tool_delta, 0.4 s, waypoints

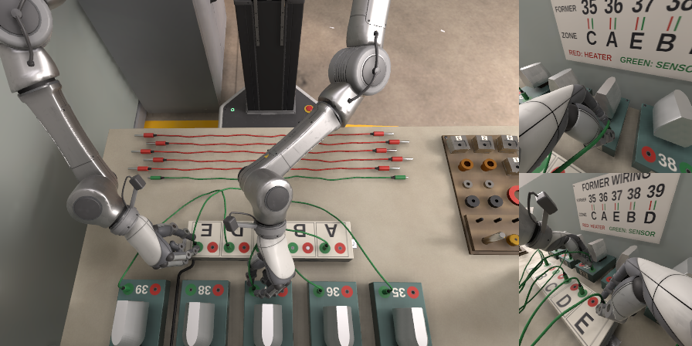R -182 748 154, 56 80 20, 36 -2 -93, 4, tips 16 35 135, 17 64 136, 7 47 80, -11 43 71. L -37 761 61, -44 83 -33, -63 -3 77, 2, tips 16 -37 134, 17 -63 136, 7 -47 80, -11 -43 71. Base. Camera 844, -3 92 40, 100 4 0

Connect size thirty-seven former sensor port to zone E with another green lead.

R499500500500500500496t501505500i501492500m500500499r500500499 L499499499500500500498t501495500i501508500m500500499r500500500 B500500500
